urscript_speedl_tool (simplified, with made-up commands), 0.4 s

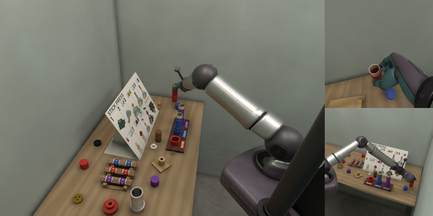R 115 704 1203, -53 72 45, 64 0 77, 19, tips 15 21 124, 15 66 125, 7 45 63, -10 42 56, -22 42 51. Base. Camera 834, 2 58 81, 100 -4 0

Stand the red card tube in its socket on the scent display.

speedl(in_tool([0.010, -0.196, -0.113, 0.04, -0.03, -0.05]), a=5)
rq_move(245)
set_thumb([0.000, 0.000, 0.000])
set_index([0.000, 0.000, 0.000])
set_middle([0.000, 0.000, 0.000])
set_ring([0.000, 0.000, 0.000])
set_little([0.000, 0.000, 0.000])
set_base([0.000, 0.000, 0.000])
